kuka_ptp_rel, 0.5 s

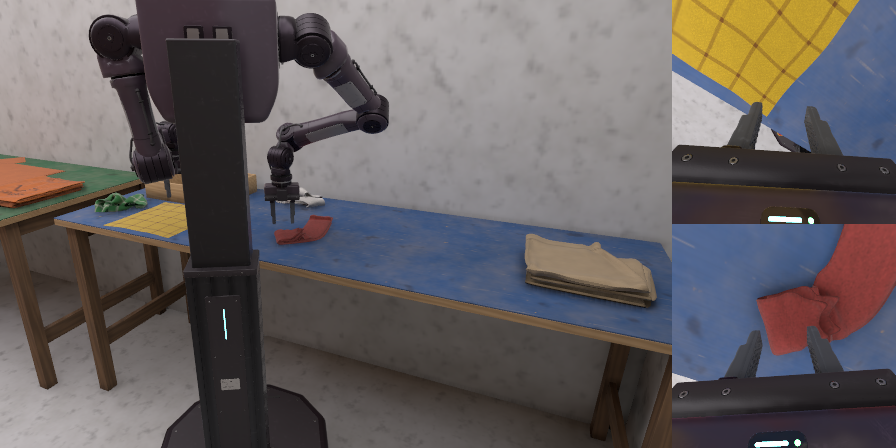R joints 36 41 -79 103 -69 -44 139, 306 -138 68, 0 0 -100, 1 -100 0, 48. L joints -1 -9 14 100 -50 -101 36, 423 218 133, 0 0 -100, 2 -100 0, 46. Torso joints 907. Base. Camera -1120 -161 576, 93 -10 -35, -10 -99 0

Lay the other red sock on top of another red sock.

R: PTP_REL {A1 -1.25, A2 1.64, A3 -1.48, A4 -4.11, A5 3.82, A6 -1.13, A7 -5.35}
R: GRIP(72.3)
